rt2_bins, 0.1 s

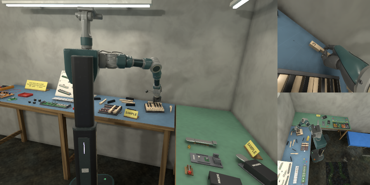R 445 -605 13, 9 -3 -100, 94 -33 9, 0, tips 32 78 95, 29 114 120, 5 40 64, -10 37 58, -22 38 54. Base. Camera -1089 -217 590, 95 -13 -28, -12 -99 5

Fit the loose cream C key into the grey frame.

0 130 127 131 128 128 128 255 128 128 128 128 127 128 128 128 128 128 128 128 128 128 128 128 128 128
